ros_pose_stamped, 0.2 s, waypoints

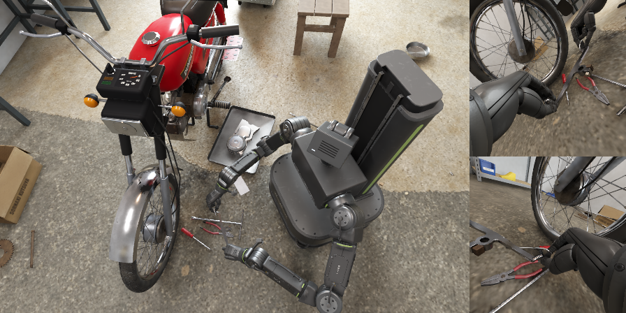R 523 -110 145, 15 42 -89, 98 3 17, 0, tips 13 36 102, 14 46 104, 6 38 53, -9 36 47, -18 35 43. L 516 102 170, 19 -20 -96, -75 61 -27, 5, tips 12 -29 105, 20 -46 105, 5 -48 105, -8 -36 47, -18 -35 43. Base. Camera 489 390 1551, -10 -47 -88, -94 34 -7
right_pose: {position: {x: 0.5233, y: -0.1101, z: 0.1447}, orientation: {x: -0.666, y: -0.710, z: -0.209, w: 0.093}}
right_gripper: {position: 0.0000}
right_thumb: {thumb_x: 0.0131, thumb_y: 0.0363, thumb_z: 0.1020}
right_index: {index_x: 0.0138, index_y: 0.0458, index_z: 0.1044}
right_middle: {middle_x: 0.0056, middle_y: 0.0379, middle_z: 0.0529}
right_ring: {ring_x: -0.0087, ring_y: 0.0362, ring_z: 0.0471}
right_little: {little_x: -0.0183, little_y: 0.0349, little_z: 0.0430}
left_pose: {position: {x: 0.5162, y: 0.1021, z: 0.1701}, orientation: {x: -0.423, y: 0.896, z: -0.129, w: 0.043}}
left_gripper: {position: 0.0052}
left_thumb: {thumb_x: 0.0122, thumb_y: -0.0291, thumb_z: 0.1045}
left_index: {index_x: 0.0200, index_y: -0.0457, index_z: 0.1055}
left_middle: {middle_x: 0.0050, middle_y: -0.0482, middle_z: 0.1051}
left_ring: {ring_x: -0.0085, ring_y: -0.0361, ring_z: 0.0466}
left_little: {little_x: -0.0183, little_y: -0.0350, little_z: 0.0428}
base: {forward: 0.0000, left: 0.0000, turn_left: 0.000}

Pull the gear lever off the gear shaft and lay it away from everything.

right_pose: {position: {x: 0.5231, y: -0.1102, z: 0.1455}, orientation: {x: -0.665, y: -0.711, z: -0.210, w: 0.093}}
right_thumb: {thumb_x: 0.0151, thumb_y: 0.0676, thumb_z: 0.0808}
right_index: {index_x: 0.0266, index_y: -0.0023, index_z: 0.0536}
right_middle: {middle_x: 0.0056, middle_y: 0.0379, middle_z: 0.0527}
right_ring: {ring_x: -0.0090, ring_y: 0.0356, ring_z: 0.0465}
right_little: {little_x: -0.0180, little_y: 0.0349, little_z: 0.0430}
left_pose: {position: {x: 0.5160, y: 0.1021, z: 0.1709}, orientation: {x: -0.422, y: 0.896, z: -0.129, w: 0.044}}
left_gripper: {position: 0.0000}
left_thumb: {thumb_x: 0.0133, thumb_y: -0.0486, thumb_z: 0.0969}
left_index: {index_x: 0.0176, index_y: -0.0353, index_z: 0.1015}
left_middle: {middle_x: 0.0045, middle_y: -0.0373, middle_z: 0.0992}
left_ring: {ring_x: -0.0089, ring_y: -0.0356, ring_z: 0.0470}
left_little: {little_x: -0.0177, little_y: -0.0343, little_z: 0.0435}
base: {forward: 0.0074, left: 0.0124, turn_left: 0.119}
